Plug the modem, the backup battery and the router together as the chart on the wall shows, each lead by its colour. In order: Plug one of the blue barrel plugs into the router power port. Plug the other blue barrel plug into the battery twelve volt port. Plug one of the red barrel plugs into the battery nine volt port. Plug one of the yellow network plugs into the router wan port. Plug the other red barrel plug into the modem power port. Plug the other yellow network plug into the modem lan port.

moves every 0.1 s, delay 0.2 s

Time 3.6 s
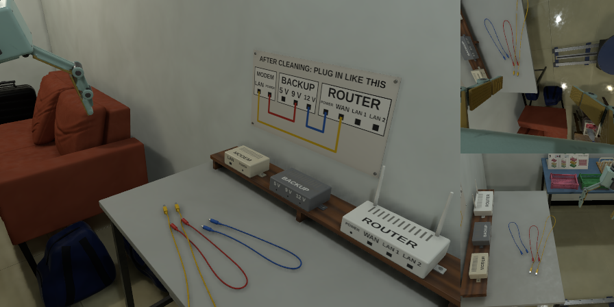C526 R407562412511595531410523463176e324395356

hold
B503500500
B509500500
B519500500
B529500500
B537500500
B544500500
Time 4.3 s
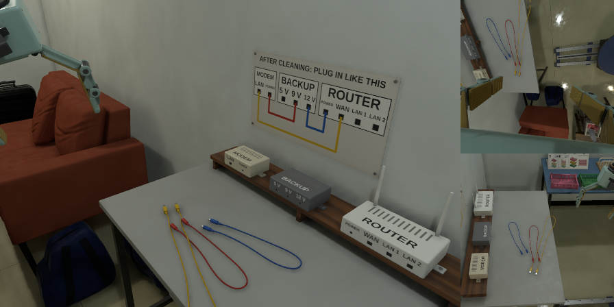C526 R411562415512594531410523463176e327395359

B551500500
B556500500
B560500500
B562500500
B563500500
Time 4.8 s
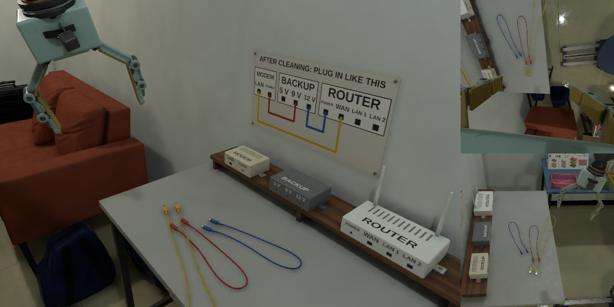C526 R433562432512594531410523463176e347395374

B563500500
B561500500
B558500499
B554500499
B549500500
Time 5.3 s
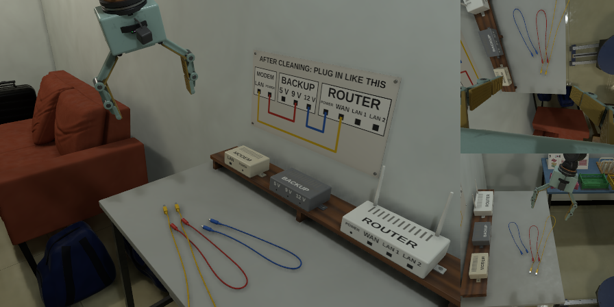C526 R460562454511595530410523463176e374395396

B541500500
B533500500
B525500500
B516500500
B507500500
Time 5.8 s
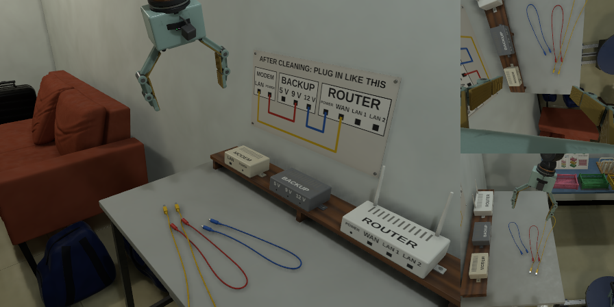C526 R478562468511595530410523463176e394395412

hold
hold
hold
hold
hold
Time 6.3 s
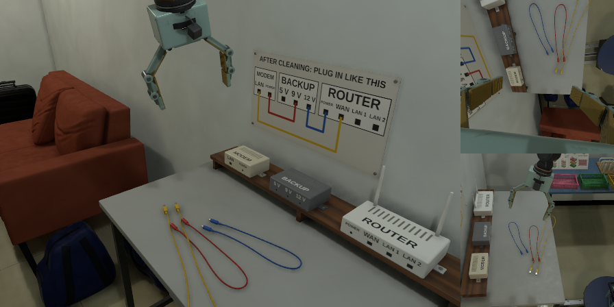C526 R480562470511595530410523463176e397395414

R500500500499499499460
R501501500497497497460
R501501500495495495460
R502502499494493494460
R503503498492491492460
R503504498491489490460
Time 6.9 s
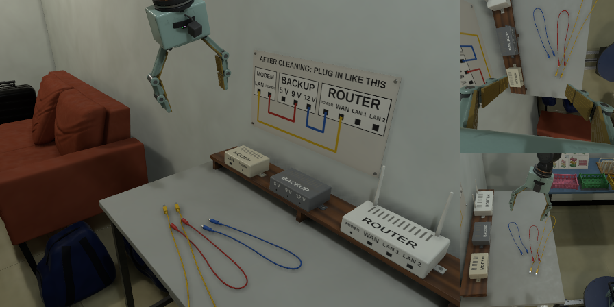C526 R481563470515595527414526456147e396394416

R502504499492488489460
R503505498493488489460
R504506498495488488460
R504507499496488488460
R503507498497488487462
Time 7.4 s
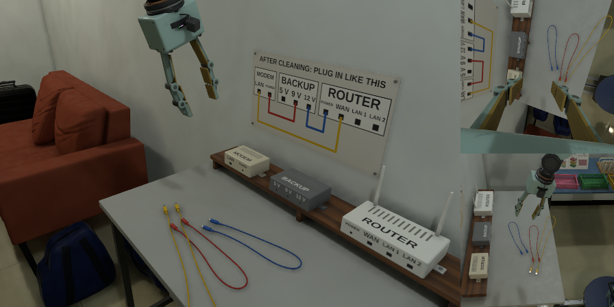C526 R482565469528594519432533435075e393394419

R504508499497488487500
R504509498498488487500
R504510497498487487500
R504510497498487488500
R503510498497487489500
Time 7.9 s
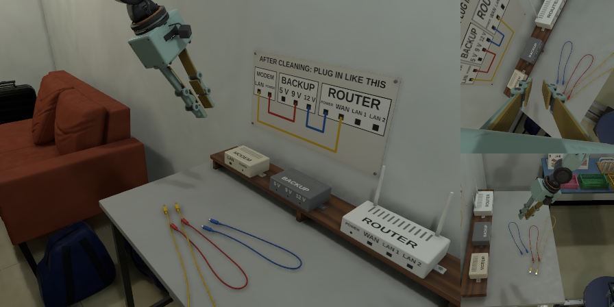C526 R485569469545586523459543420030e393394421

R504511498498486490500
R504511498499485491500
R503511499500484492500
R502512499500484493500
R504512499501484493500
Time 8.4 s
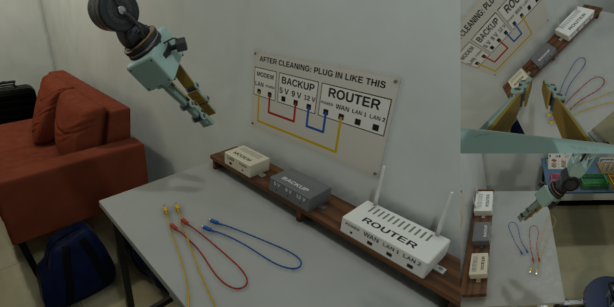C526 R487575468553577534491545411030e401399421

R504512499502483494500
R503512499503483495500
R502513498503483495500
R503513499503482495500
R503514499503482495500
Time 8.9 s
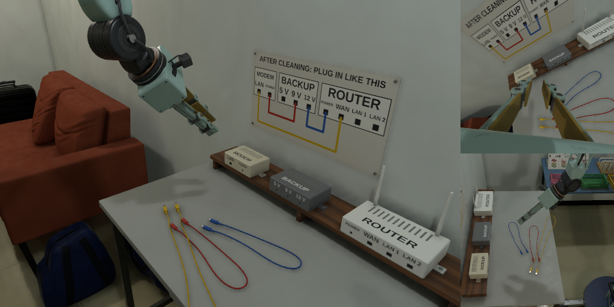C526 R488581468549571551524546414030e416407416

R503514498503482495500
R503514498503482495500
R504514498503483495500
R504514499503483495500
R503514499503483495500
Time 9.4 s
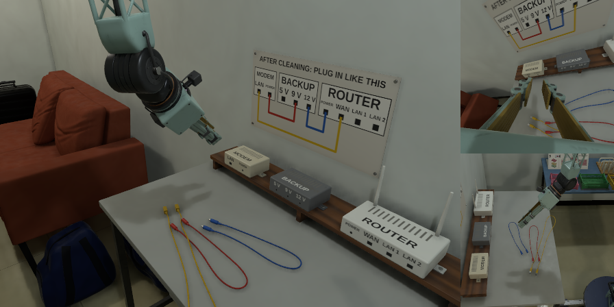C526 R489589467536564568555544429030e433418406

R503514498502482495500
R503515498502482495500
R504515498502483494500
R504515498502483494500
R503515499502483495500
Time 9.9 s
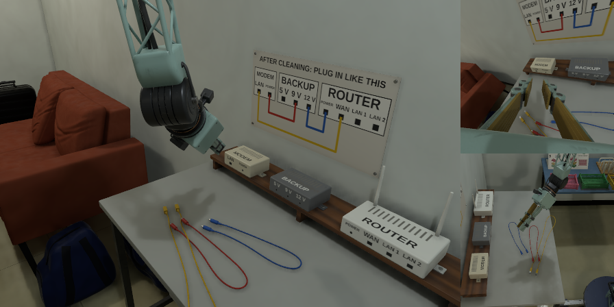C526 R491597467517559579579539454030e446431398

R503515499502484495500
R503516499502484494500
R502516499502483494500
R503517498501483495500
R503516499501484495500
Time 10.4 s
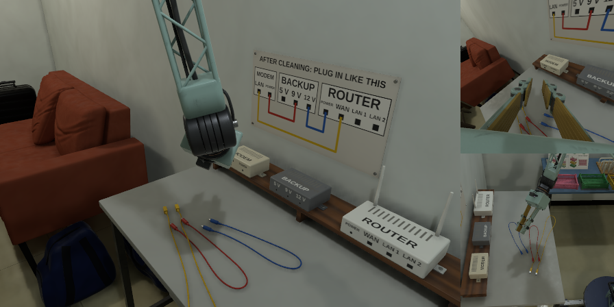C526 R492605466497555583594531484030e457445393

R502516499502484495500
R502517499502483495500
R503518499501483495500
R503518499501484495500
R502518499502484495500
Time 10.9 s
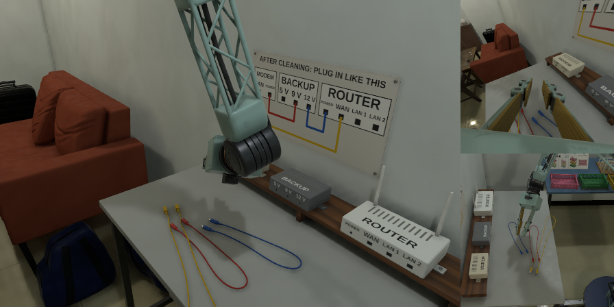C526 R494614465474554580596522517030e466460394

R502518499502483495500
R502519500501483496500
R503519499501484496500
R503519499502484495500
R502519499502483495500
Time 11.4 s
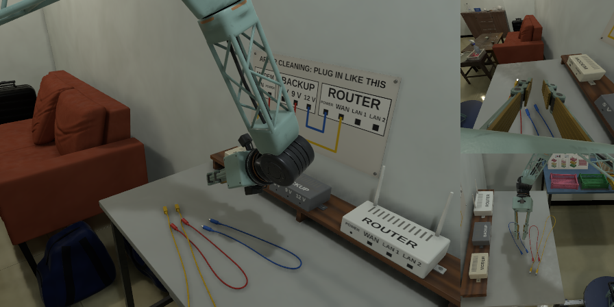C526 R495624465454555570587513548030e473475399

R502520500501483496500
R502520500501484496500
R502519499502484496500
R502518499502485496500
R502515500501488497500
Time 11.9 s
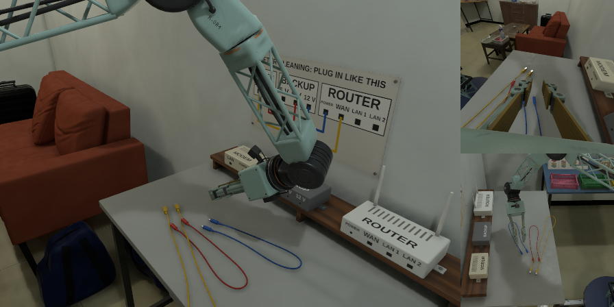C526 R497635463438557554567504574030e478492407

R501510500501492498500
R500507500500495498500
hold
R500500501500499499500
hold
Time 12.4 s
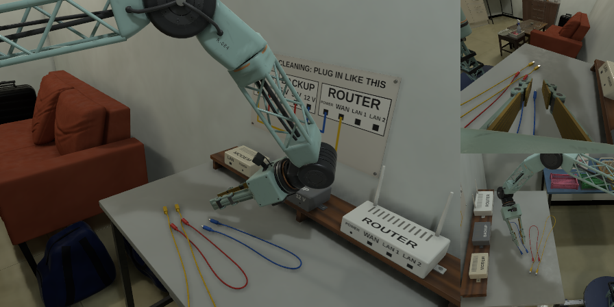C526 R497641463431558543553500585030e480502413

hold
hold
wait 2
R500505500
R499511500
R498519501
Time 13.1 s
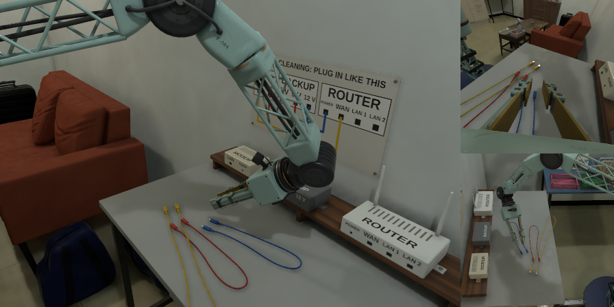C526 R497641463431559543553500585030e480502413

R498525501
R497528501
R497525501
R498519501
R498514501
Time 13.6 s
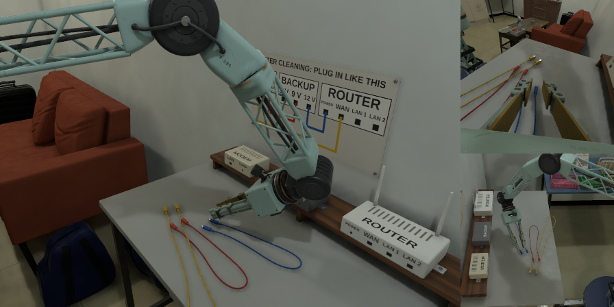C526 R497652464431558542552500585030e481511414

R498509500
R499505500
hold
hold
hold
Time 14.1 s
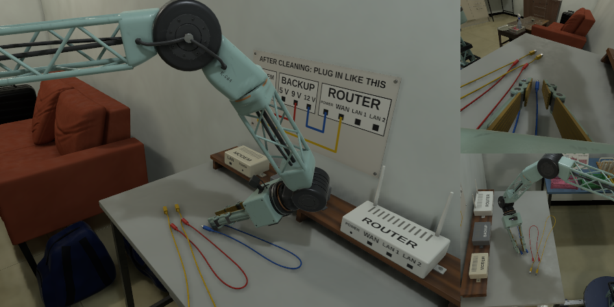C526 R496659464431558543553500585030e482517414

R500500500500500500470
hold
hold
hold
hold
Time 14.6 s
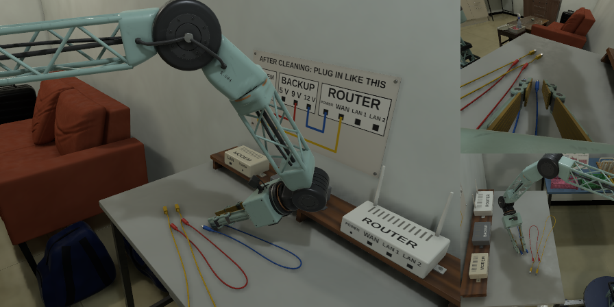C526 R496659464431559543553500585029e482517414

hold
hold
hold
R500497500
R500493500500502500500
R502488499500504500500
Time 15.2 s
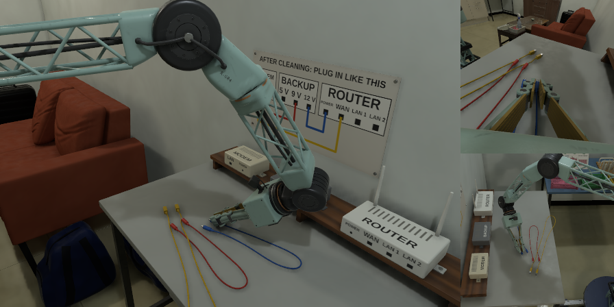C526 R496659464431559543553500585010e482517414

R504484498500507500500
R508481495500511500500
R512480491500514500500
R517483487500516500500
R521486485501518500500
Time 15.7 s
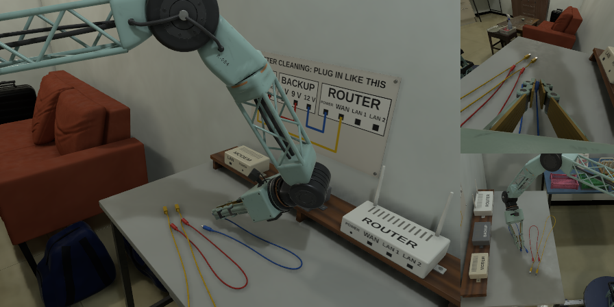C526 R498651463438559551564500577010e482508410

R523488483501518500500
R523489482500518500500
R524489482500518500500
R524489482500518499500
R523489483500518499500
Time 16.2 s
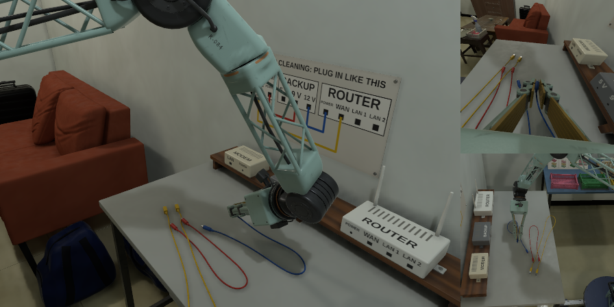C526 R510644454458559569586500552010e481497394

R524489483500519500500
R524490482500519500500
R524491482500518499500
R524493482499518499500
R524496482499518500500
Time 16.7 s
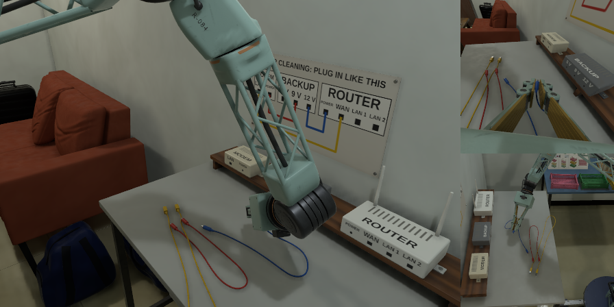C526 R523638445484558580598500519010e478487380

R524499482500518500500
R525501481500519499500
R526502481499519499500
R525502482499519499500
R524502482499518499500
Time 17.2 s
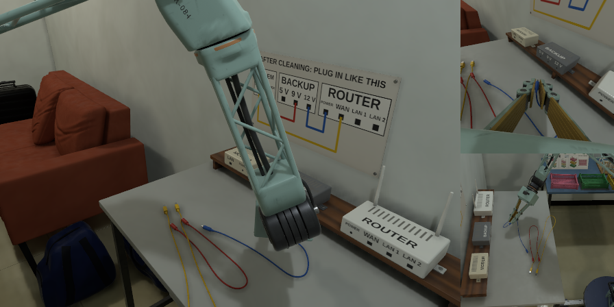C526 R537637435512558580599501485010e476482372

R525502481499519499500
R525503481499519500500
R525503482499519500500
R525502482499519499500
R525502483499519499500
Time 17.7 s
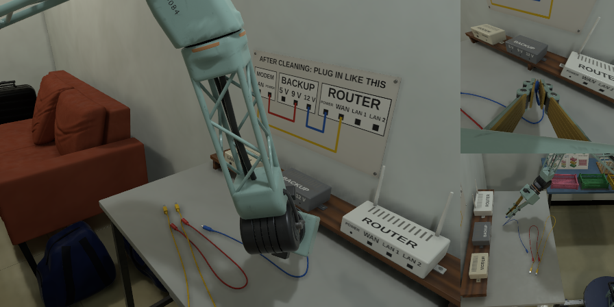C526 R551638424538559572588501453010e475480368

R525503486499518499500
R525504490499516499500
R524505497499514499500
R522504503499511499500
R518504508498508499500
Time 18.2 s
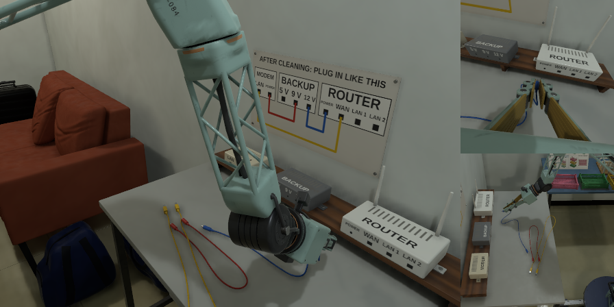C526 R565640416558558557570501428010e475480371

R514503510
R509501508
R505500506500501500500
R502499503
R501500501
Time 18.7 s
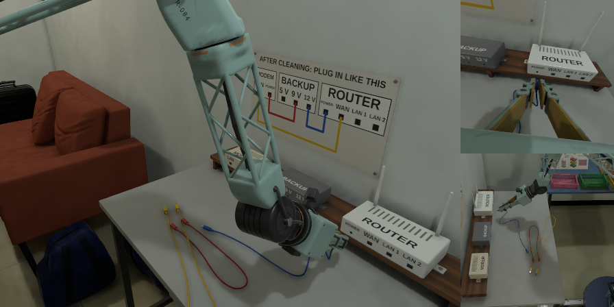C526 R573641420563559551563500422010e476482378

hold
hold
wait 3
R502500503
R504500505
R507500508500500499500
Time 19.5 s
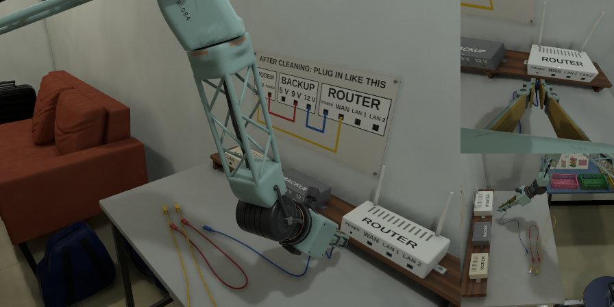C526 R573641420563559551563500422010e476482379

R510499509
R511499509500500499500
R509499508
R507500507
R506500505
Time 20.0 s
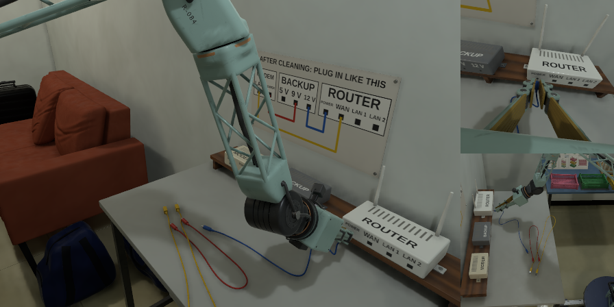C526 R578641425563558551563500422010e477484382

R506500505
R508500506
R508500506
R507500505
hold
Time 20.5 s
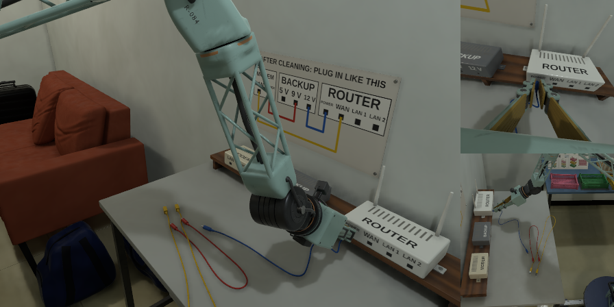C526 R580641427563559551563500422011e477484384

hold
R502500501
R500500500
R499500499
R498500499
R498500499
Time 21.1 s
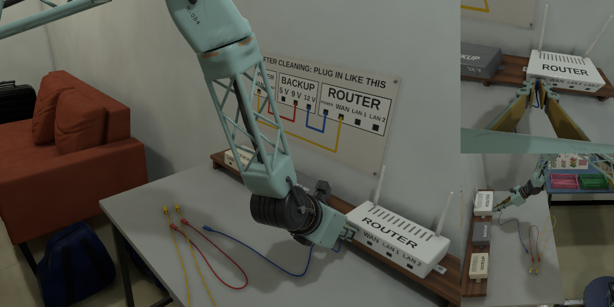C526 R580641427564558550563499422010e477484384

hold
hold
R499500500500499500515
R500500500
R500500500
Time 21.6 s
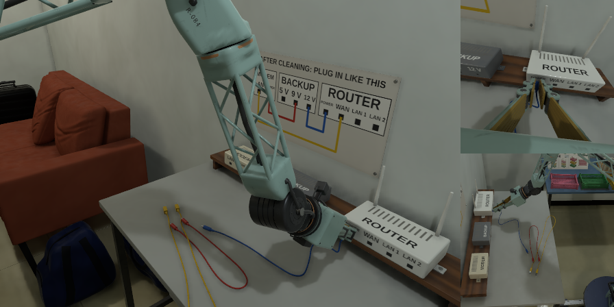C526 R580641427564558551563499422010e478485384

hold
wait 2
R497498498500500500504
R493495495
R488492493500499500500
R483491493500496501500
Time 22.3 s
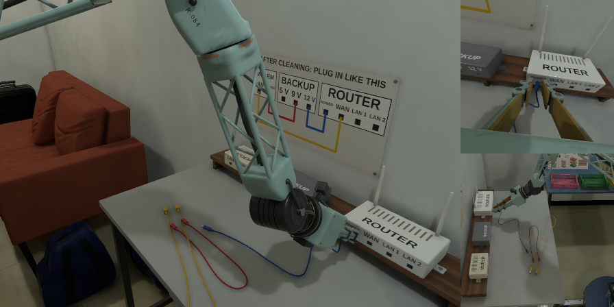C526 R580641427563558551563499423026e477484383

R478491496501492501500
R475492500501489500500
R473496505500485500500
R473498510500482501500
R474499512501480501500
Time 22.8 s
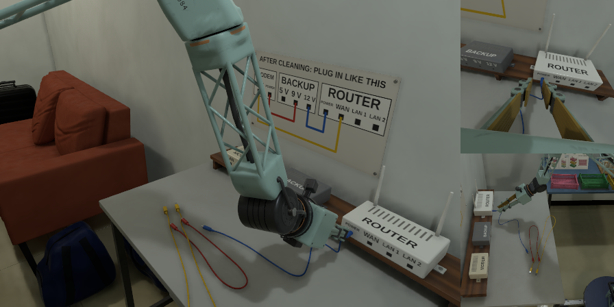C526 R570636424559558557570499429030e475478378

R473499512501479501500
R472499511501479501500
R472499512501480501500
R473500512501480501500
R472500512501479501500
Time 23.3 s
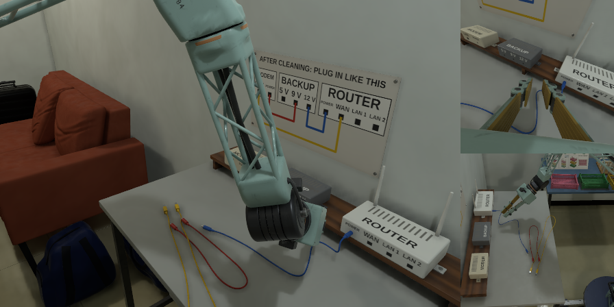C526 R554635430537558572590498456030e475479372

R472500512501480501500
R472500512500480502500
R472500513500480501500
R473501512500480501500
R472502512501480501500
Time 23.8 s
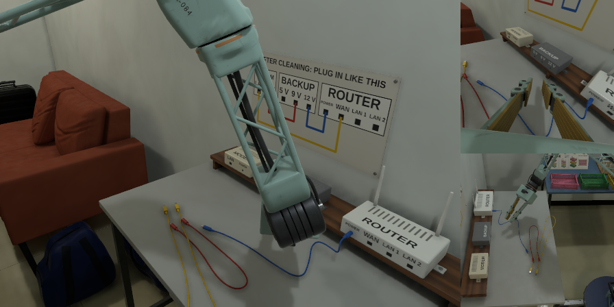C526 R539635436509559580599499490030e476481372

R473502512501480501500
R473503512500480501500
R472503512500480501500
R472504512500480501500
R473503511500480501500
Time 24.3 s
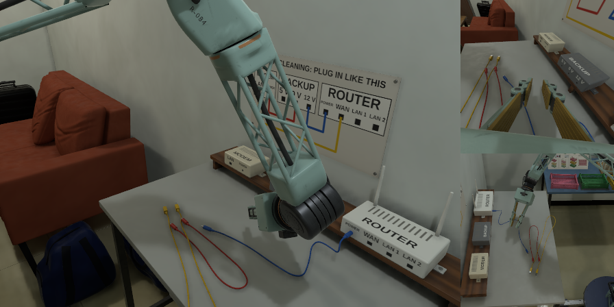C526 R524636442480559578597499525030e478486378

R473502512500480501500
R472503512500480501500
R473504512500481501500
R473504512500481501500
R474504512500481501500
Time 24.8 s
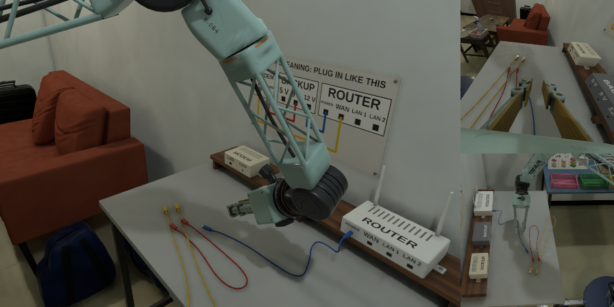C526 R509637448454559566582499558030e479491390

R475505510500482501500
R480507509499485501500
R484508507499488501500
R490508505500492501500
R495506503500495500500
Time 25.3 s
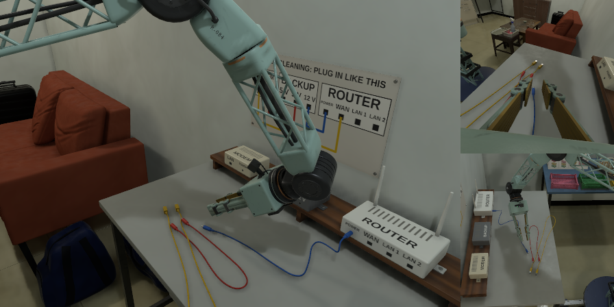C526 R495640453435559548560499580030e480496404

hold
R499501501
hold
hold
hold
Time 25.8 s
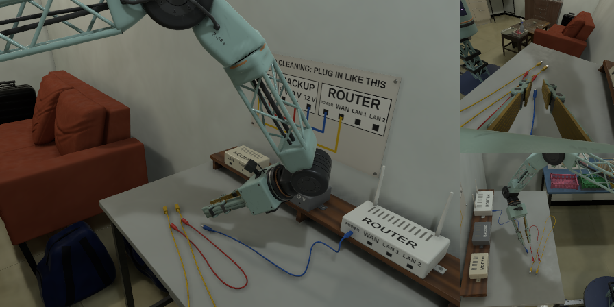C526 R492642455431559542552500585030e480499408

R500503500500500500490
R499508500
R498515501
R498519501
R498521501
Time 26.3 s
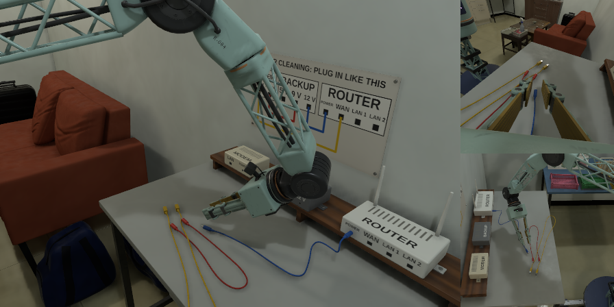C526 R492645455431559542552500585022e480500408

R498521501
R497518501
R498514501
R499510500
R499508501
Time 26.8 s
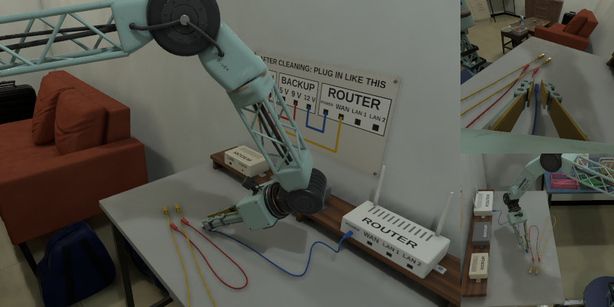C526 R491656455431558542552500585020e482509409

R499505501
R500503500
R500502500
R500501500500500500480
hold
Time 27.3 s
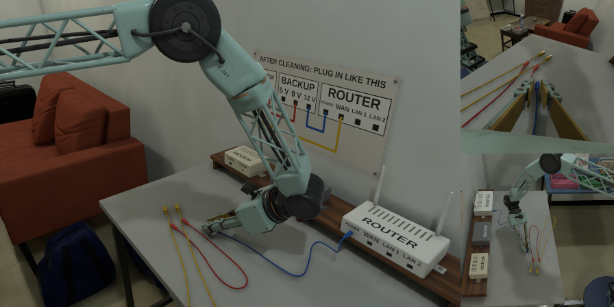C526 R490659456431559542552500585020e482512409

hold
hold
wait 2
R500497500500501500500
R500494500
R500490500500504500500
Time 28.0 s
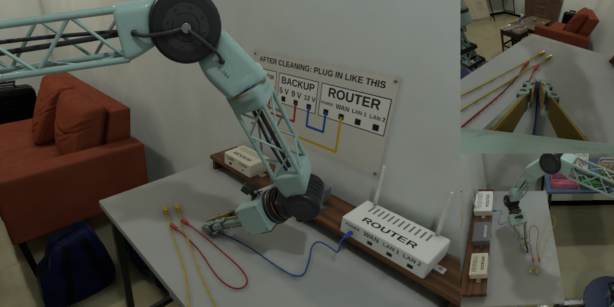C526 R490659456431559542552500585010e482512409

R501487500500507500500
R503484499501511500500
R505483499501514500500
R508484499500516500500
R512486498500517500500
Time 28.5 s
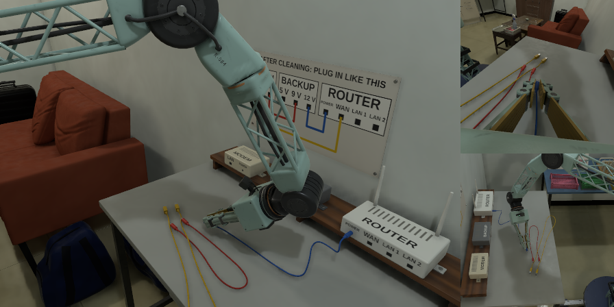C526 R491653456436559550561500579010e481504405

R514488498500517500500
R516490498501518500500
R516491497501518500500
R516490497500518500500
R515489497500518500500
